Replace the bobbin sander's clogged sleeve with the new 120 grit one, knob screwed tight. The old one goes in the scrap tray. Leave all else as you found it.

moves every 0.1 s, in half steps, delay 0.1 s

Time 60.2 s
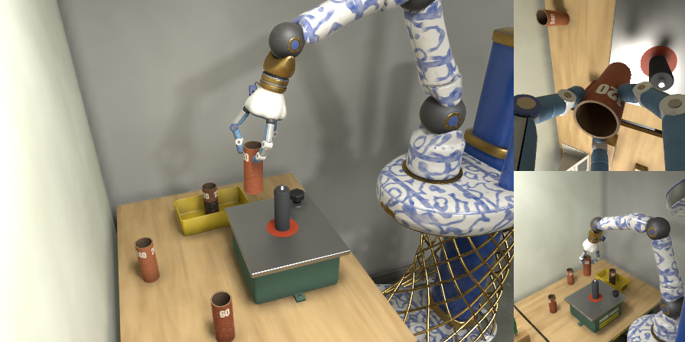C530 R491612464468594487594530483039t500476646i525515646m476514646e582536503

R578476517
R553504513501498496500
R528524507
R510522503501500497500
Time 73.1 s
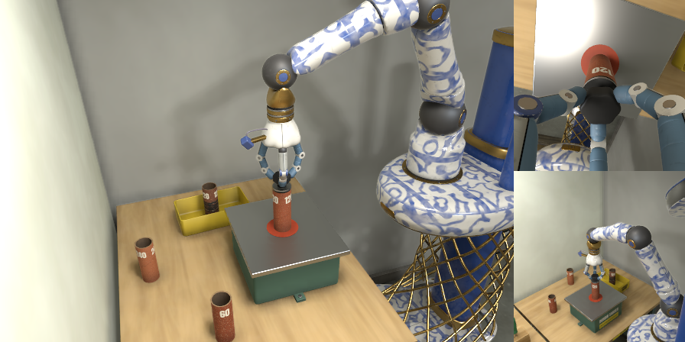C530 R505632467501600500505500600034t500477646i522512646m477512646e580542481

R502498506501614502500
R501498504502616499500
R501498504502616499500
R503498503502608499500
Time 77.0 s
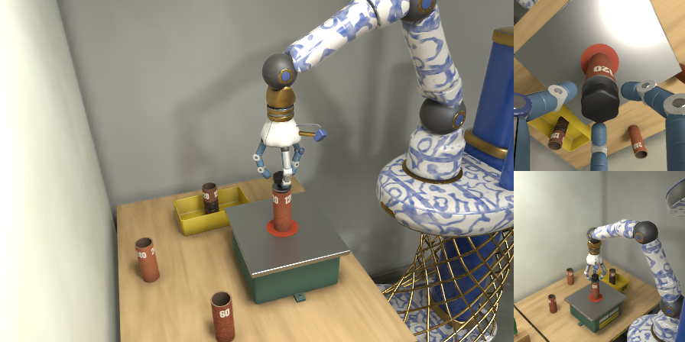C530 R505632468500600499432500427052t500466647i529517646m470517646e577540492

R500500500500386500500e496500508
R500500500500386500500
R500500500500386500500
R500498500500384500500
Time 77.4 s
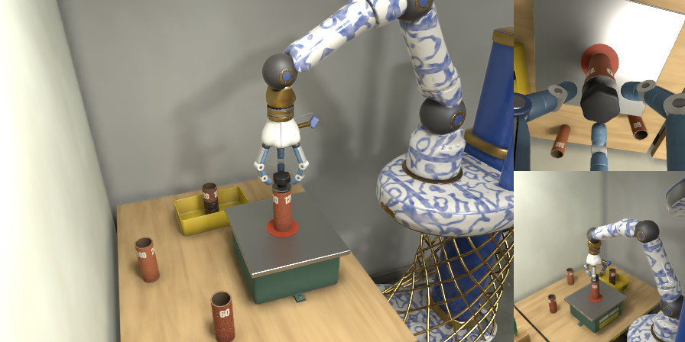C530 R505632467500600500509500400052t500466647i529517646m470517646e576540494

R500500500500384500500
R500500500500384500500
R500500500500386500500
R500498500500386500500
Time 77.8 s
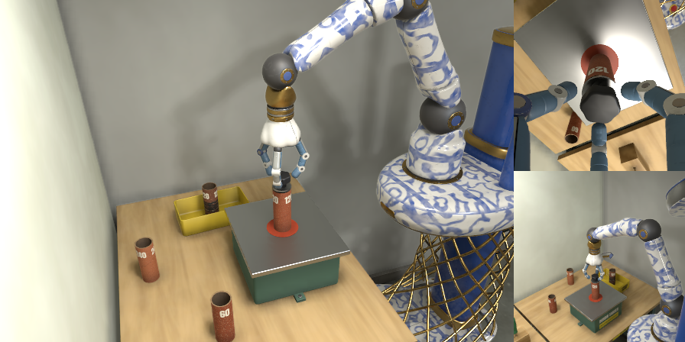C530 R505632468500600500580500440052t500466647i529517646m470517646e575540498

R500500500500386500500
R500500500500392500500
R500500500500432500500
R500500500500474500500
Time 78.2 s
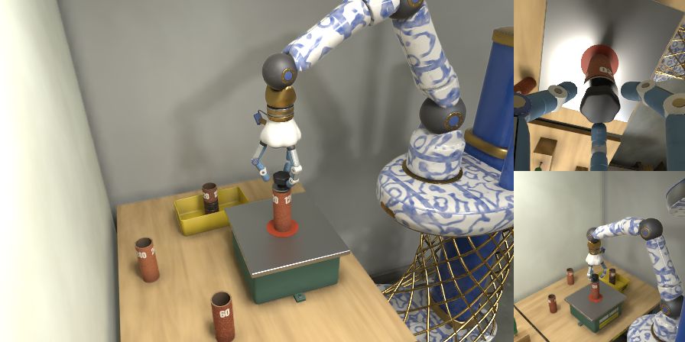C530 R505632468500600500599500514052t500466647i529517646m470517646e573540501

R502500499
hold
R501498502500500500500t500503500i498499500m502499500
Rt500505500i496498500m504498500
R500500500t500505500m504498500
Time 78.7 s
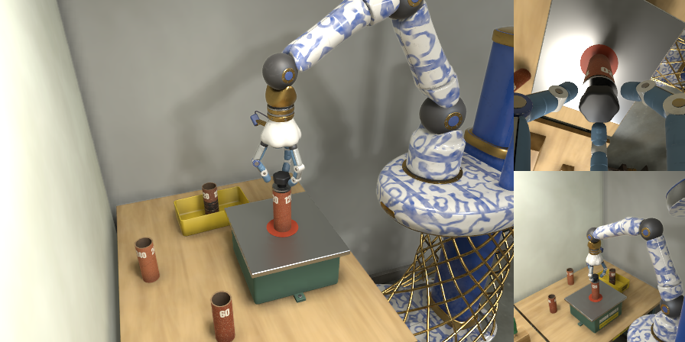C530 R505632468500600500598500519050t500467646i528516646m471516646e573540501

Rt500505500i496498500m504498500
R500500500t500505500i496498500m504498500
Rt500505500i496498500m504498500
Rt500499500i496498500m504498500
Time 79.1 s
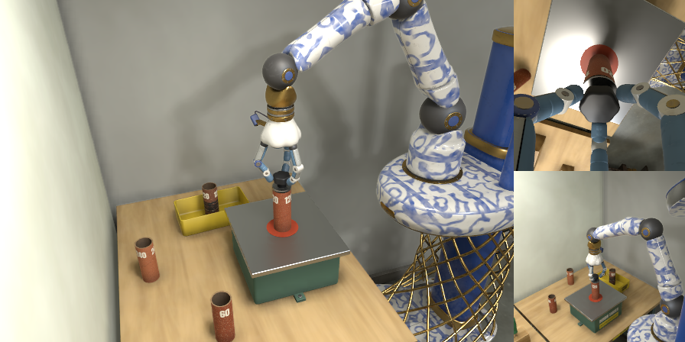C530 R505632468500600500598500519039t500473647i523514646m475514647e573540501

Rt500501500i499499500m501499500
Rt500514495i485491493m516491493
Rt500526487i471483482m530483482
R500500500500508500500t500533481i463479472m538478471
R500500500500546500500m537479472
R500498500500588500500t500530482i464479473
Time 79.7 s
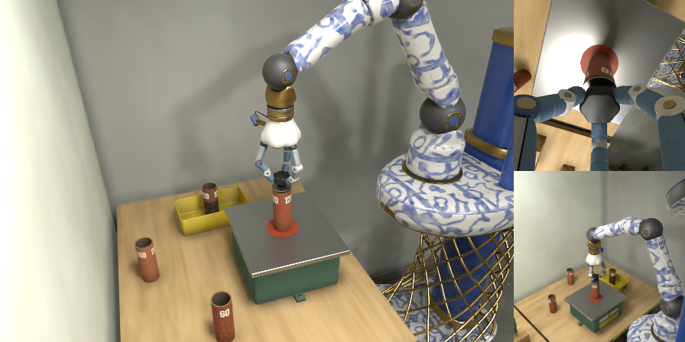C530 R505632468500600500599500517034t500476646i521512646m478513646e573540501

R500498500500610500500t500530483m536478473
R500498500500616500500m536477473
R500498500500616500500
R500498500500616500500
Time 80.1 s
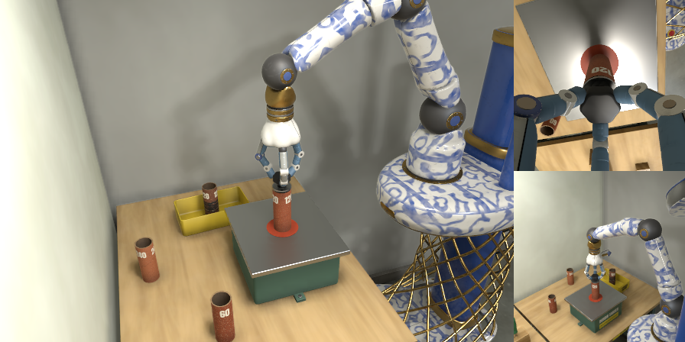C530 R505632468500600500585499447034t500476646i522512646m478514646e574540499

R500498500500614500500
R500498500500614500500
R500498500500616500500e509500478
R500498500501616502500i463481473m535476473
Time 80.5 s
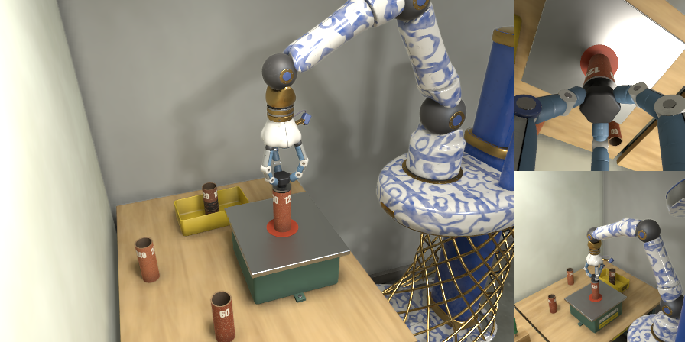C530 R505632468501600499518499402034t500476646i522512646m478514646e575540496

R499498498503616501500
R498498501500616500500
R498498501500616500500
R498498501500614500500
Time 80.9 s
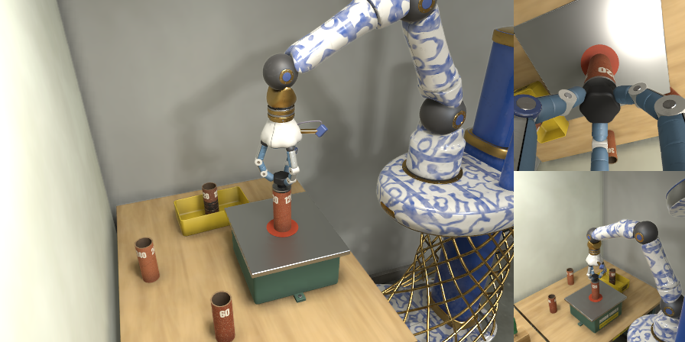C530 R505632467500600500438500421034t500476646i522512646m478513646e577540492

R498498501500616500500
R496498501501616502500
R497498503503616501500
R497498503500616500500
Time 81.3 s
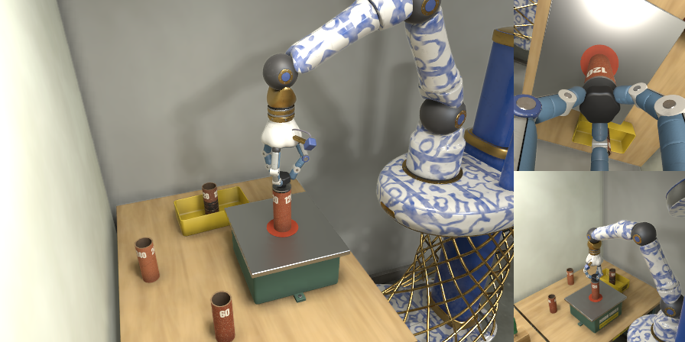C530 R505632467500600499400500492034t500476646i522512646m478513646e578540489

R497498503500614500500
R499498503500616500500
R499498503502616499500
R499498504502616499500
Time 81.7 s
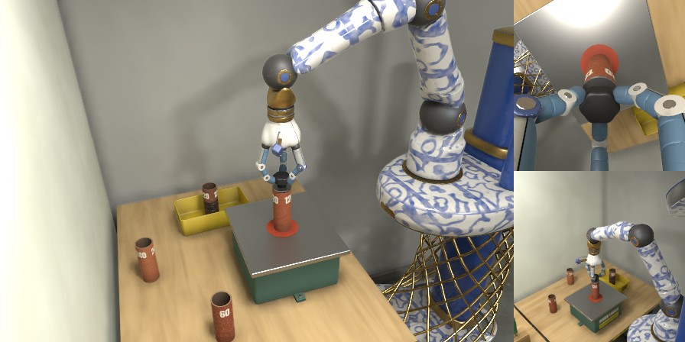C530 R505632467500600499428501569034t500476646i521512645m478513646e579541485

R499498504503614501500
R499498504501616502500e510506473
R499498504500616500500
R501498504500616500500
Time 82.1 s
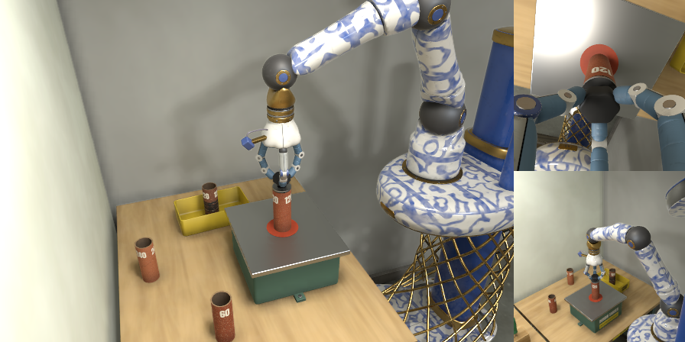C530 R505632467500600500503500600034t500476646i521512645m478513646e581542481

R501498504502616499500
R501498504502616499500
R501498502502616499500
R501496502500608500500
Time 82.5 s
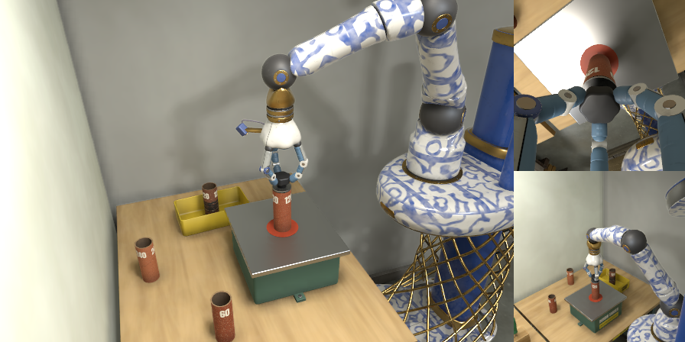C530 R505633467500600500576500565034t500476646i521512645m478513646e582544475

R501496502500568500500
R503496501500526500500
Ri463482473m535476472
hold
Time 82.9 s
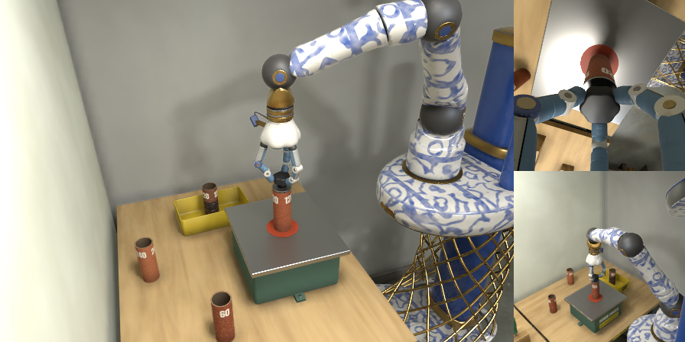C530 R505633467500600499598500518034t500476646i521512645m478513646e583546471

Rt500523489i470485482m528481482
Rt500508497i489494496m511493496
Rt500499500i501500500m500501500
Rt500499500m500501500
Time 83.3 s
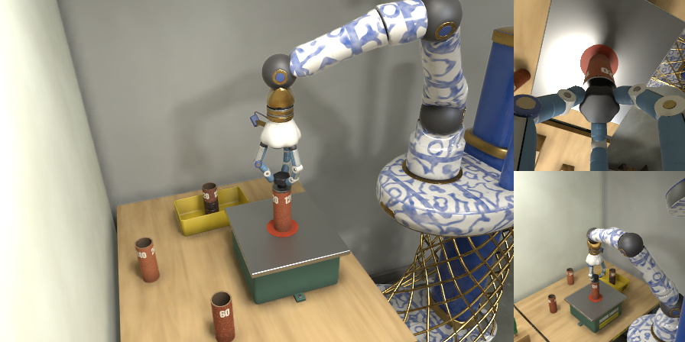C530 R505632467500600500598500519035t500475646i522513646m477513646e583546471

Rt500499499i501501499m499501499
Rt500499499i501501499m499501499
R500500500t500495500i505503500m496503500
Rt500494500m495503500
Ri505503501m497502501
hold
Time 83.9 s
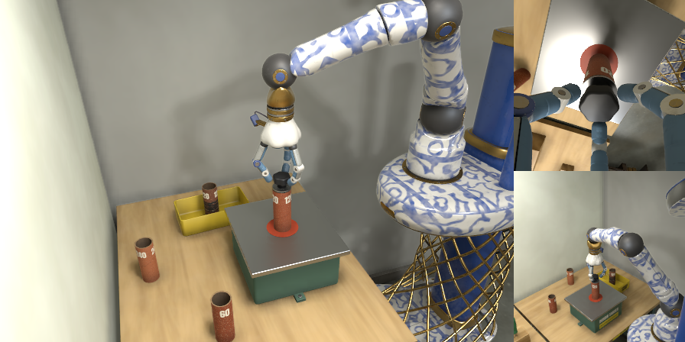C530 R505632467501600500598500519047t500469646i527515646m472516646e583546471

R501500502500494500500m499500500
R501500502500454500500t500500501
R500500500500412500500
R500498500500390500500
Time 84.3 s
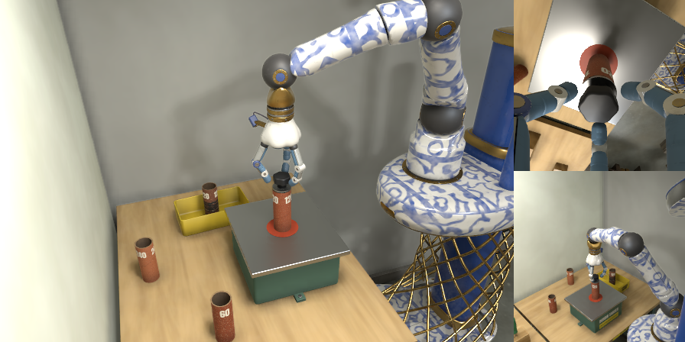C530 R505632468501600500595499531051t500466646i529517646m471517646e582545472

R500498500500384500500
R500498500500384500500
R500500500500386500500
R500500500500386500500
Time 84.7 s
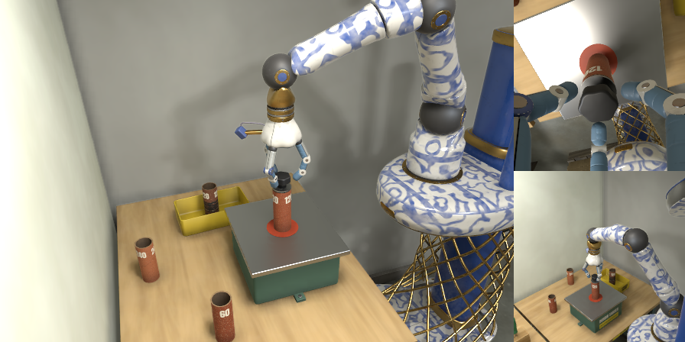C530 R505632468500600500542500591052t500466647i529517646m470517646e581543478

R500500500499386498500
R500500500499384498500
R500498500498384501500
R500498500498386501500
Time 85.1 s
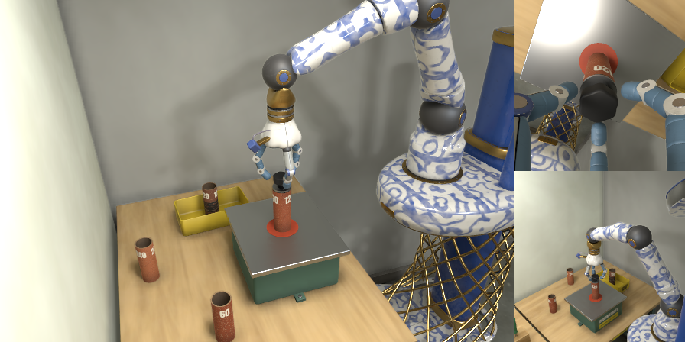C530 R505632468500600500461500592052t500466647i529517646m470517646e580542483

R500500500499386498500
R498500501499386498500
R500500500500384500500
R500498500500384500500
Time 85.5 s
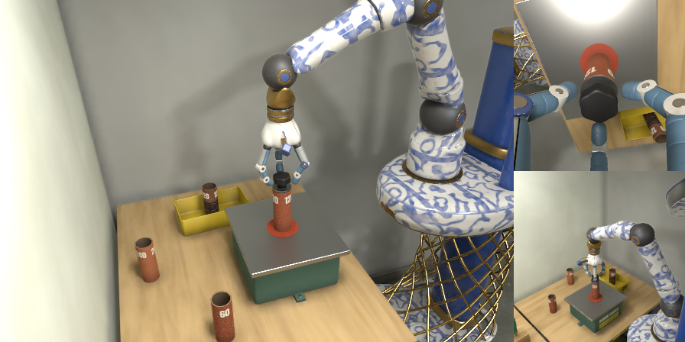C530 R505632467500600500406500533052t500466647i529517646m470517646e578541488

R500500500500386500500
R500500500499386498500e497500510
R501500502499384498500
R502500499500384500500
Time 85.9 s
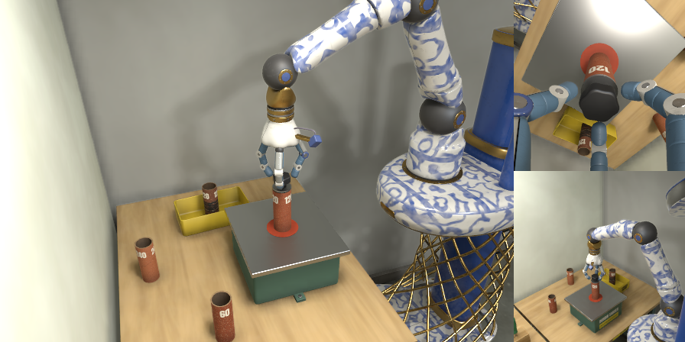C530 R505632468500600500412500452052t500466647i529517646m470517646e577540491

R500500500500384500500
R500500500500386500500
R500500500500386500500
R500500500500384500500
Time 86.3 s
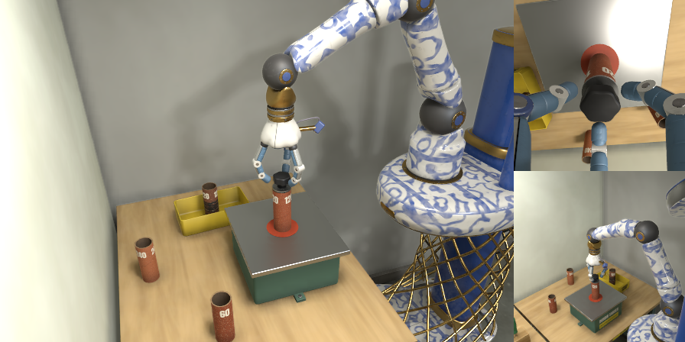C530 R505632468500600500477500403052t500466647i529517646m470517646e576540494

R500498500500384500500
R500498500499386498500
R500500500499386498500
R500500500500386500500
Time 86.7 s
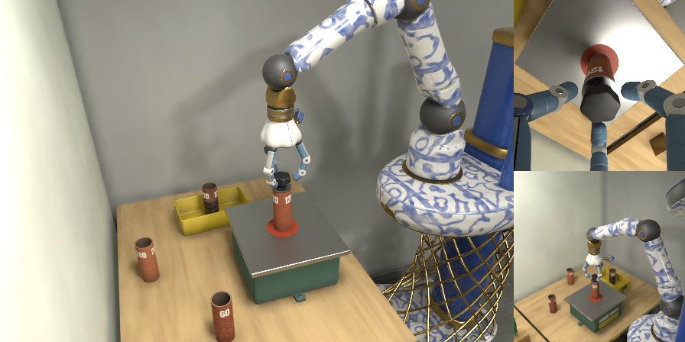C530 R505632468501600500557499418052t500466647i529517646m470517646e575540497

R500500500500384500500
R502500499500384500500
R500500500500392500500
R500500500500432500500
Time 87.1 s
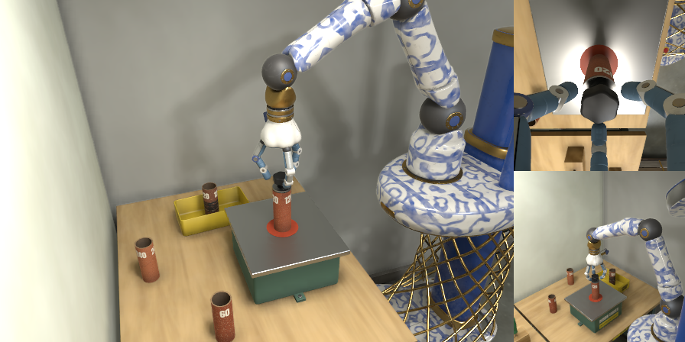C530 R505632468501600500599499488052t500466647i529517646m470517646e573540500

hold
hold
hold
Rt500506500i496498500m504498500
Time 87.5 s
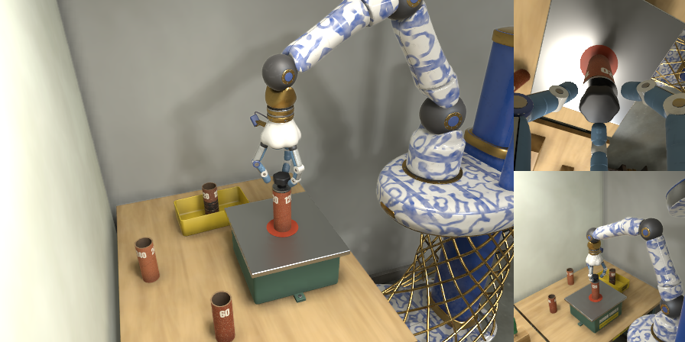C530 R505632468500600500598500518052t500466647i529517646m470517646e573540501

hold
Rt500506500i496498500m504498500
Rt500506500i496497500m504498500
Rt500506500i496497500m504498500
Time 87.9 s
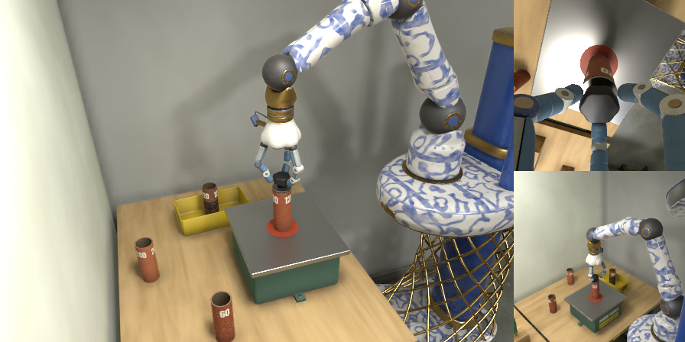C530 R505632468500600500598500518042t500473647i525515646m474515646e573540501

Rt500500499i496498500m504498500
Rt500502499i499500500m501500500
Rt500515494i485491493m515491493
Rt500527488i472484483m529483483
Rt500534480i463478472m538478472
R502498499500524500500i464479473
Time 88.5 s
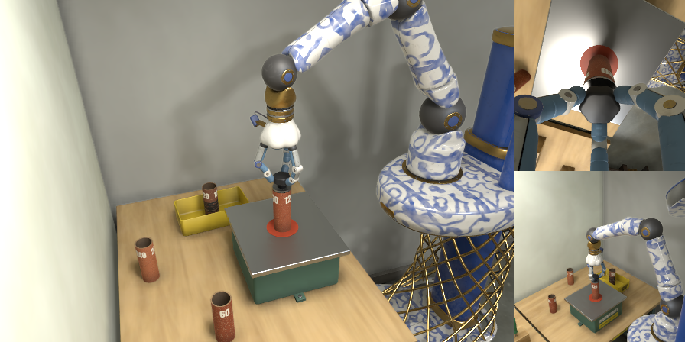C530 R505632468500600500598500518034t500476647i521513646m477513646e573541501

R502498499500568500500t500532481
R503498501500602500500
R503498501500614500500m536477473
R502498499500616500500
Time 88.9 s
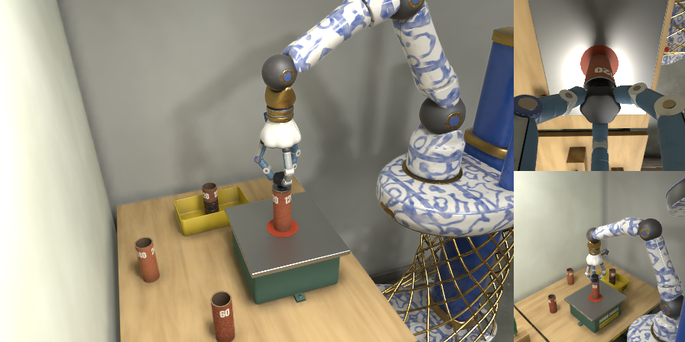C530 R505632468501600500594499466034t500477646i522512646m478514646e574540500

R502498499500616500500
R500498500500616500500e509498478
R500498500500616500500
R499498498501616502500
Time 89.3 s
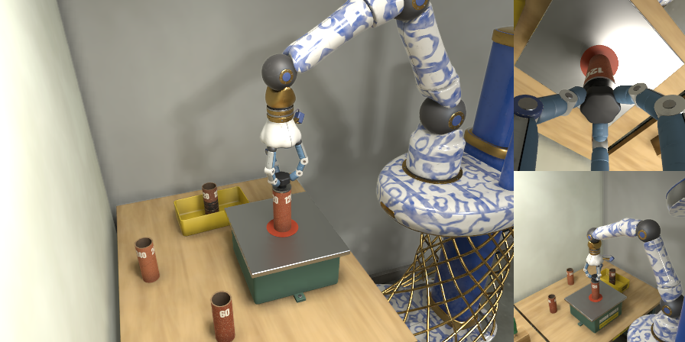C530 R505632468501600499538499407034t500477646i522512646m478514646e575540497

R499498498501614502500
R499498498500614500500
R497498499500616500500
R497498499500616500500
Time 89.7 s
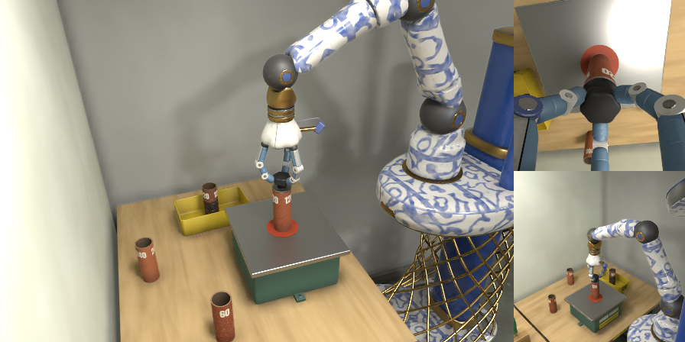C530 R505633468501600499457500410034t500477646i522512646m478514646e577540493

R498498501501616502500
R498498501501614502500i463481473m535476473
R496498501500614500500
R496498501500616500500
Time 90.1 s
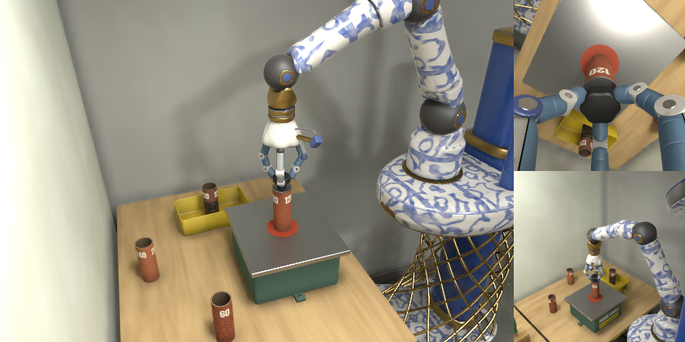C530 R506633467500600499404500472034t500476646i522512646m478514646e578540490

R496498501500616500500
R497498503503616501500
R497498503503616501500
R498498505500616500500
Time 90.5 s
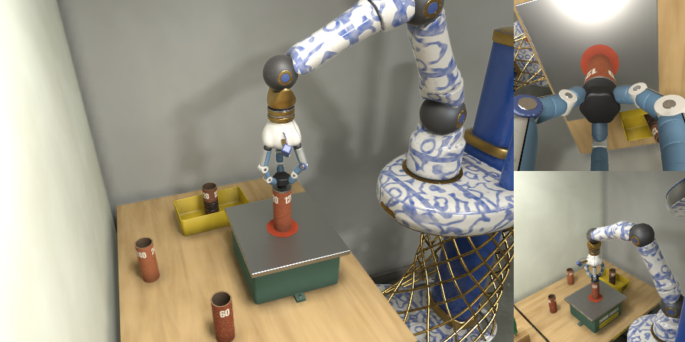C530 R505633467500600500415500553034t500476646i522512646m478513646e579541487

R498498505500616500500
R499498504500614500500e508506474
R499498504503614501500
R499498504503616501500
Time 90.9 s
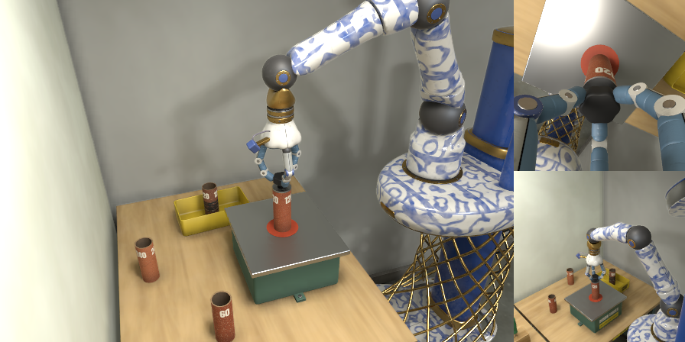C530 R505633467500600499482501598034t500476646i522512646m478513646e580542482

R499498504502616499500
R501498504500616500500
R501498504500614500500
R501498504500614500500
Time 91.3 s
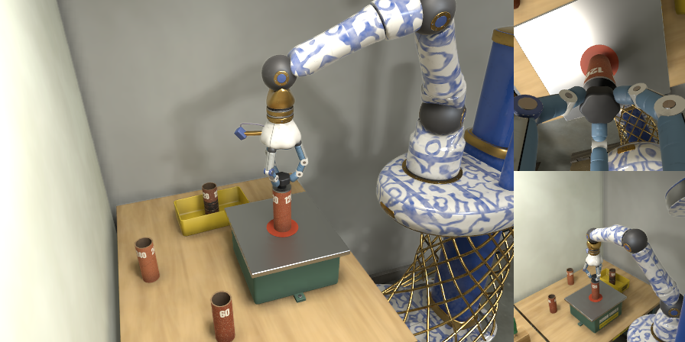C530 R505633467500600500561500579034t500476646i521512646m477513646e581543477

R501498504502616499500
R503498503502590499500
R503496501502546499500
R503496501500514500500
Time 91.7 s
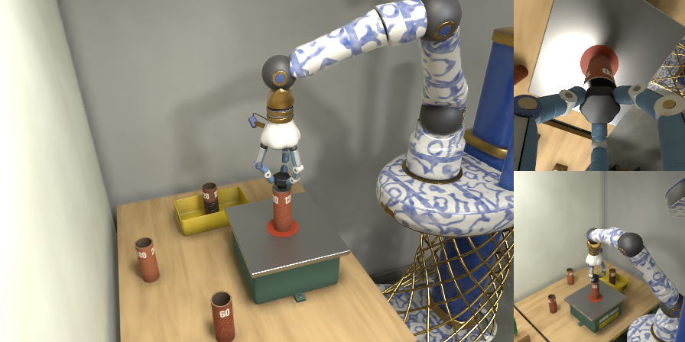C530 R505633467500600500598500520033t500476646i521512646m477513646e582546472

hold
Rt500532482i463481473m535476472
Rt500517492i479489489m520486489
Rt500500499i499500500m501500500
Rt500499500i501500500m500501500
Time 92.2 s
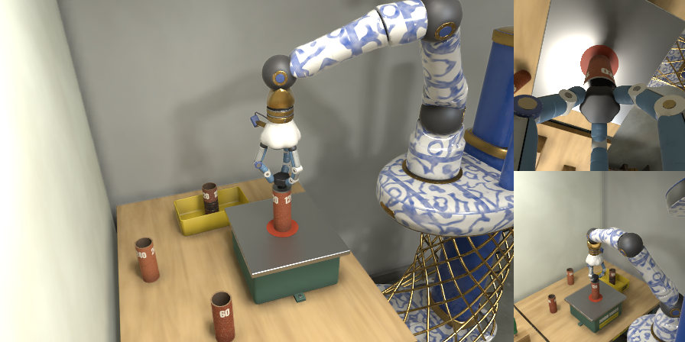C530 R505633467500600500598500518034t500475646i522512646m477513646e583546471

Rt500499500i501501500m499501500
Ri501501500m499501500
Rt500499500i501501500m499501500
Rt500493500i505504500m495503500
Rt500492499
Rt500495500i504503500m497502500
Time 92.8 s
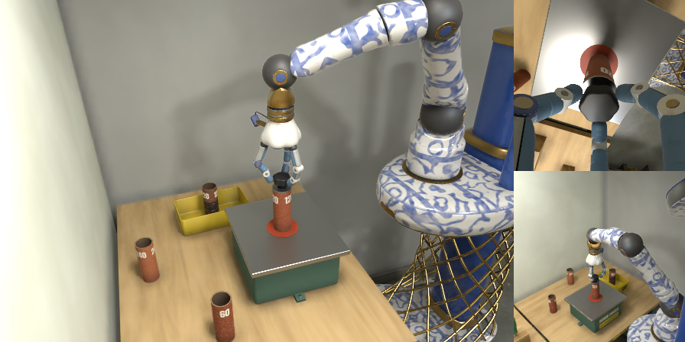C530 R505632467500600500598500518043t500471647i525514646m474515647e583546471

hold
R500500500500474500500
R500500500500430500500i501500500
R498500501500398500500
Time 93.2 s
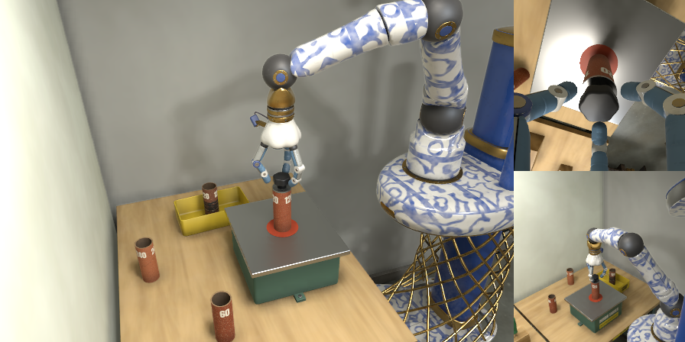C530 R505633467500600500597500525052t500466647i529517646m471517647e583546472

R501500502500386500500
R500500500500386500500
R500498500500386500500
R500498500499384498500
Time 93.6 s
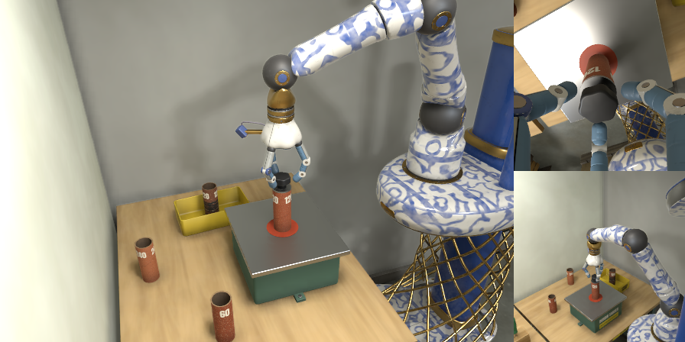C530 R505633468500600500552500586052t500466647i529517646m471517647e581543478

R500500500499384498500
R500500500500384500500
R500500500500386500500
R501498502499386498500
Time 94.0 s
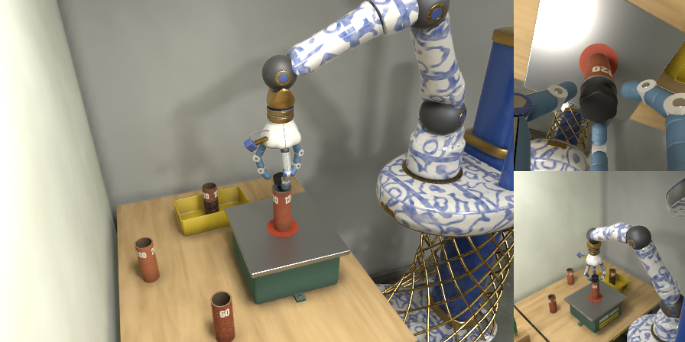C530 R505633467500600500470500595052t500466647i530517646m471517647e580542483

R501500502499384498500
R500500500498384501500
R500500500498386501500
R500498500500386500500
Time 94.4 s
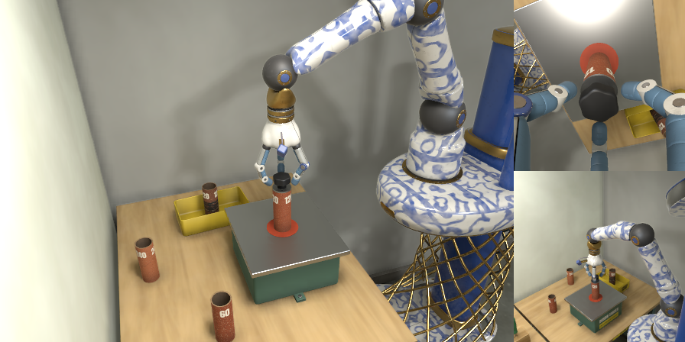C530 R505633467500600500409500542052t500466647i530517646m471517647e579541487

R500500500499386498500
R500500500499386498500
R498500501500384500500e494500508
R500500500500384500500
